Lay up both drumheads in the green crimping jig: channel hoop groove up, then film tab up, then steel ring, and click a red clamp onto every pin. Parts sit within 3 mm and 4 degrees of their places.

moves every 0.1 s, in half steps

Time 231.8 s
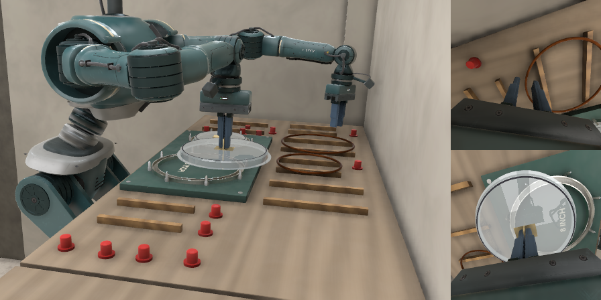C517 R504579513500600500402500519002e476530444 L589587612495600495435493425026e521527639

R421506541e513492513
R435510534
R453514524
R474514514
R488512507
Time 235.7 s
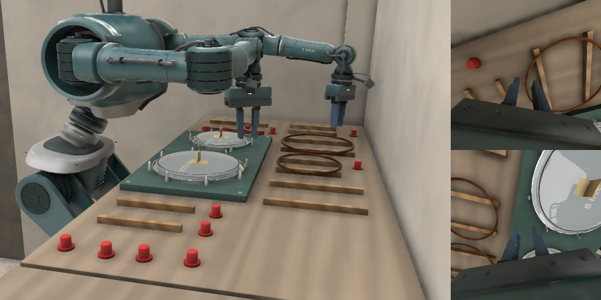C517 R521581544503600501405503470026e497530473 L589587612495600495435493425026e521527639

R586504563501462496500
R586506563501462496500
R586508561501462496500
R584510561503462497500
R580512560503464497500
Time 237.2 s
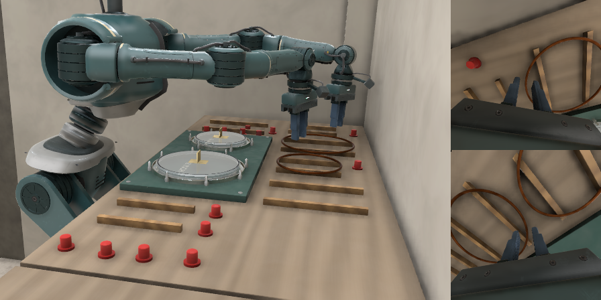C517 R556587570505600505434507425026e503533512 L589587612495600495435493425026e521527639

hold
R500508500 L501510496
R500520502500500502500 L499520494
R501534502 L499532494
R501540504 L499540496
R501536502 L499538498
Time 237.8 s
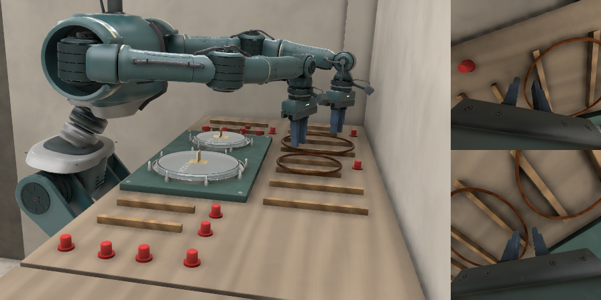C517 R556593571504600504434506425026e503536513 L589593611495600495435493425026e522530638

R500526502 L499526498
R500514500 L499512498
hold
L500500500
hold
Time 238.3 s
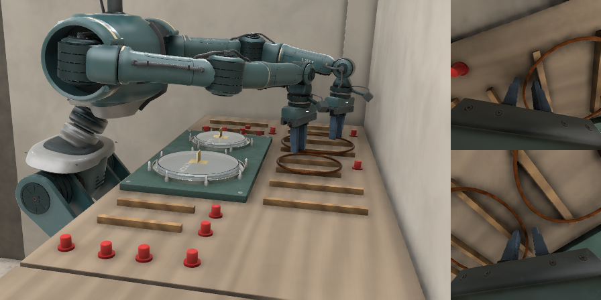C517 R556596571504600505434506425026e503538514 L589597610495600495435493425026e522531638

R500500500500500500474 L500500502498500500474
hold
L500500500
hold
hold
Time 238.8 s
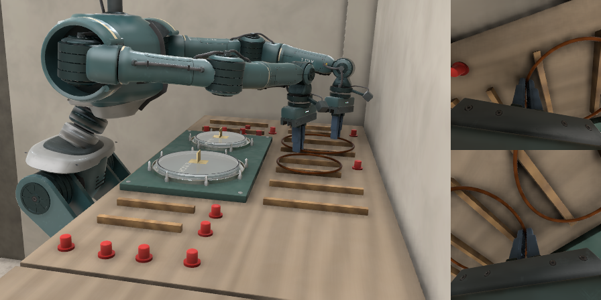C517 R556596571504600505434506425006e503538514 L589597610495600494435492425006e522531639

hold
R500498500 L500498500
R500488500 L500488500
R500476498 L498478500
R494470490502500499500 L489470493500500502500
R485472478504498499500 L475472484499498504500
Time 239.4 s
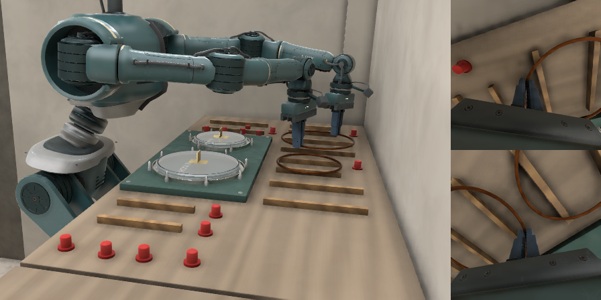C517 R555592571504600505435507424005e503536512 L588593610495600494435492424005e521529640

R467474457507494496500 L454474469495494505500
R451474439508490494500 L433476453492490506500
R441476427510488492500 L419478442490488508500
R436480421512488493500 L414480439488488509500e480482541
R434484421512486493500 L410486436488488509500
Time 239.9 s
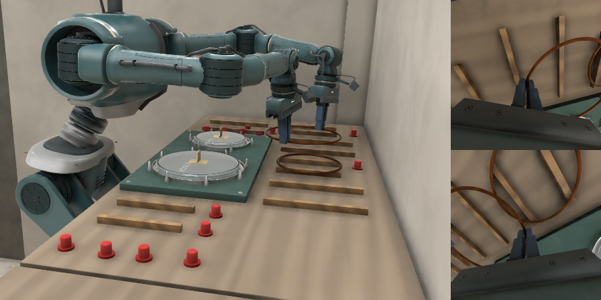C517 R544587557509599512442515420005e501534483 L574587600492599488443485420005e517525651

R434486421512486494500 L408486435488486509500
R434488423512486494500 L408488435488486509500
R434488423512488493500 L410488436488488509500
R434488423512488493500 L411490434488488507500
R436490423512486494500 L411490434488488507500
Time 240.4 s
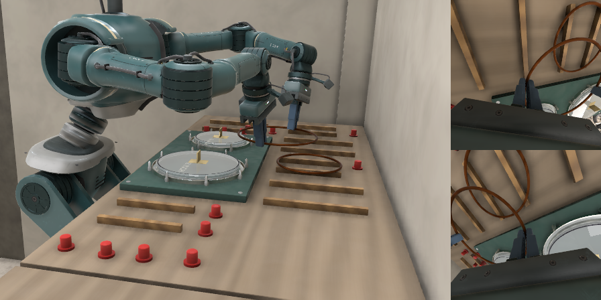C517 R525583535513596526456529415005e486536454 L548584582487596475456472415005e513523657

R437492426512486494500 L410490436488488507500
R437492426514488495500 L410492436486488507500e498494501
R437494426514488495500 L411494434486488507500e500492498
R437494426514488495500 L411494434486488505500
R439496428514488495500 L411496434486488505500
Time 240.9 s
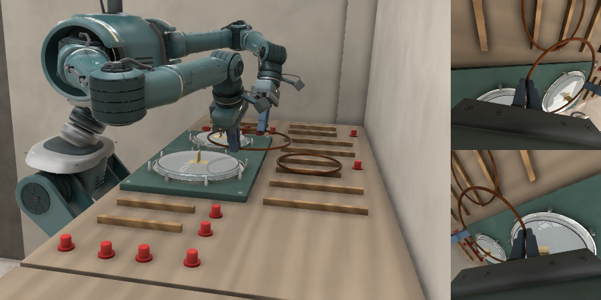C517 R509581516513591538469540414005e459538434 L525582565487592462470460413005e512522658

R439498428514488495500 L411496434486488505500
R440500431514488495500 L415498435486488505500
R443502435511488496500 L418502438486490505500
R453504446511490496500 L430506449489492504500
R463506458509494498500 L444508458491494504500e516496465
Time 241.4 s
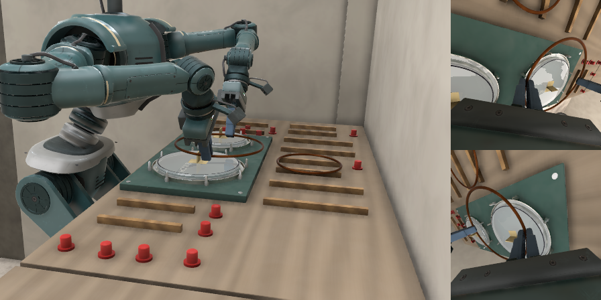C517 R494582498510587549481550416005e429535426 L504582550489587452482451415005e516521650

R476510472507496497500 L463508473493498503500
R487512485 L479510485496500501500
R495508495 L491508494
R500502500502502500500
hold
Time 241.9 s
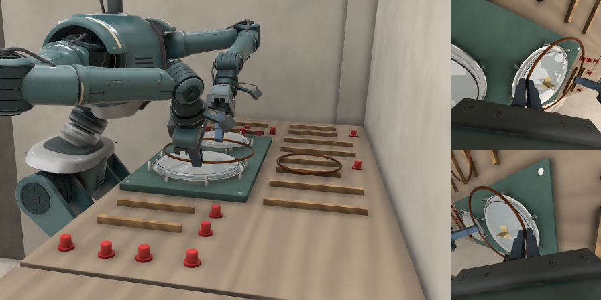C517 R490584494510585552484553416005e421534426 L498584546490585449485448416005e518521646

hold
B499500500
B492500500
B482500501
B478501501
B485501501
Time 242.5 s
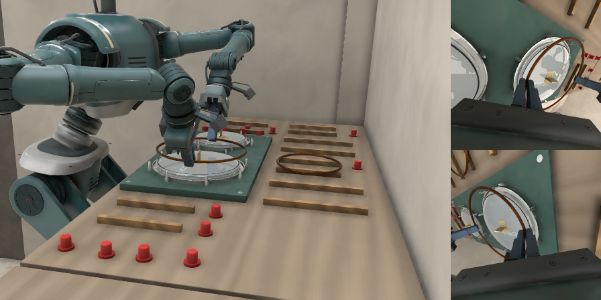C517 R484584495510585552484553416005e416534428 L492584547490585449485448416005e512521647

hold
hold
hold
hold
hold
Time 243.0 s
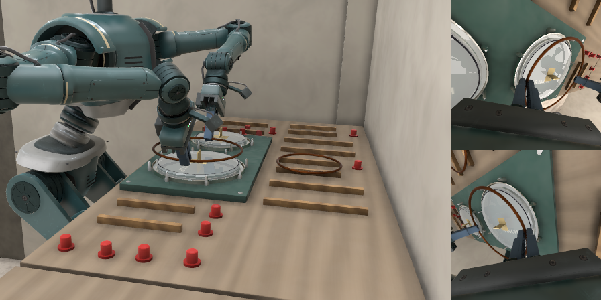C517 R483584496510585552484553416005e415534428 L491584547490585449485448416005e511521648

R502508499500500500500 L502508499500500500500
R502516499 L502516499
R502526499 L504528499
R502532499 L504534499
R502530500 L502530500
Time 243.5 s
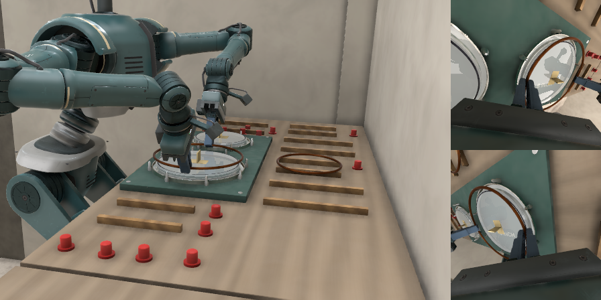C517 R484589495509585551484552416005e415534428 L492589547490585449485448416005e512524647

R500522500 L500520500
L500510500
hold
hold
R500500500500500500521 L500502502500500500521
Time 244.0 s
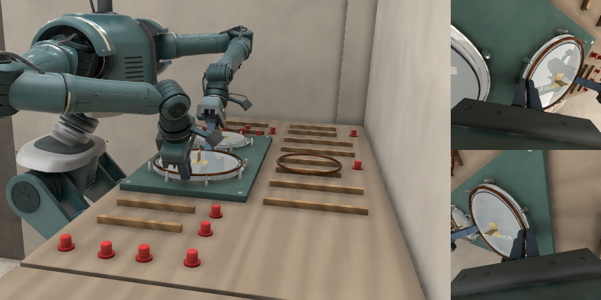C517 R484591495510585552484552416005e416535428 L492592547490585449485448416005e512526646

hold
L500502500
hold
hold
hold
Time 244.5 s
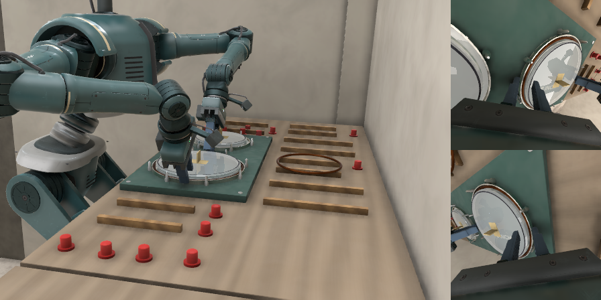C517 R484591495510585552484552416026e416535428 L492592547490585449485448416026e512526647

hold
hold
R500496498 L501494502
R499488494 L503486507
R506482493498502500500 L514480511502502499500
R519478498496506501500 L531478516504506499500
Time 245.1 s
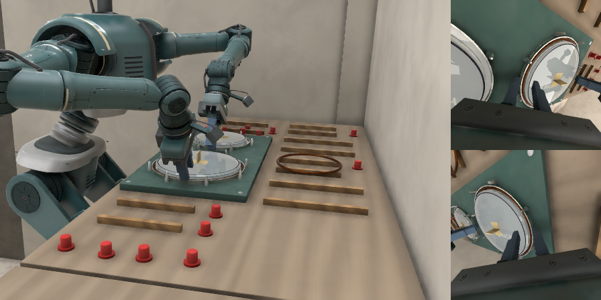C517 R484589494510586551483552416026e415534428 L494589549490586450484449416026e511525648

R539478509491510502500 L556478515509512498500
R562482523487516503500 L581482515513516497500
R579486533483518504500 L596484512517518496500
R585488539482520506500 L602488512518520494500e511490472
R587490541482522506500 L604490510518520494500e513488462
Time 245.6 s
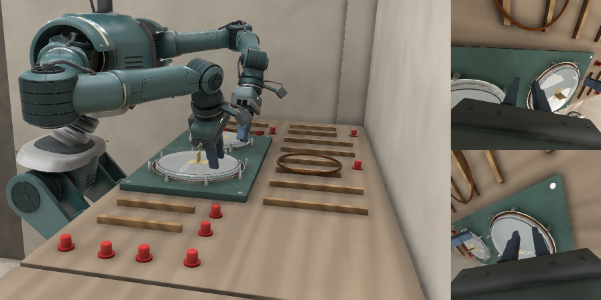C517 R502584501513592537469539414026e437539430 L516585552486592463469461413026e512522647

R587492541482522506500 L605494508518520492500
R586496543482522508500e619496553 L605496508518522492500
R586496543482522508500e613486561 L607496509516522492500
R586498545482522508500 L607496509517520490500
R584500544484522508500 L607500509517520490500
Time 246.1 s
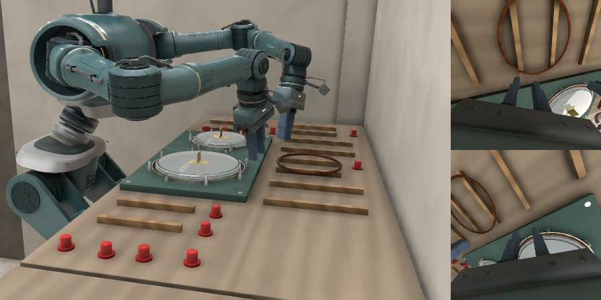C517 R525583513511598519449522417026e467538445 L544584554487597480450476416026e516521633

R582502544484520508500 L607502507515520487500
R579506541486520509500 L605506506515520487500
R567508536488518507500 L593508505513518489500
R555512529490514506500 L577510504511514490500
R538514521493508504500 L556514505508510492500
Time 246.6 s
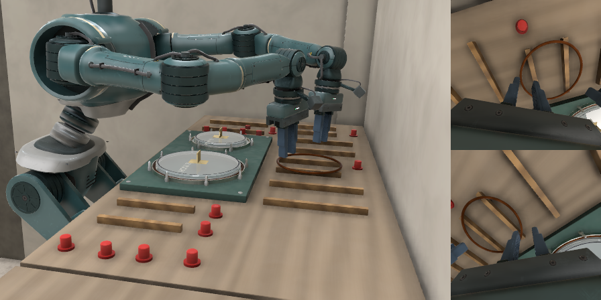C517 R543585522505600506435508424026e486535465 L567586555493599492436490424026e517525613

R523514514495504503500 L534514502506506493500
R511510505 L516512500
hold
R500502500 L502502500500500498500
hold
